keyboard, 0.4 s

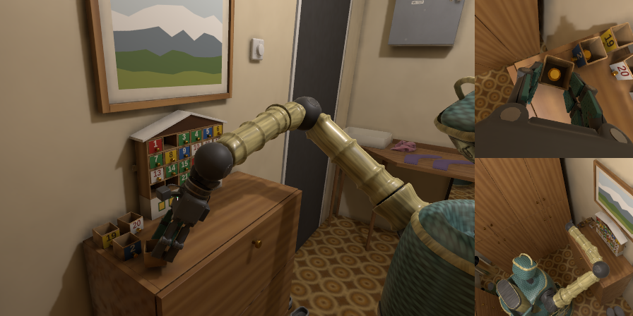R -157 411 576, -48 87 -13, -26 0 97, 51. Camera 468, 1 32 95, 100 -3 0

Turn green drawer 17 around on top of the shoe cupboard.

> a1 r2 s2 e16 x12
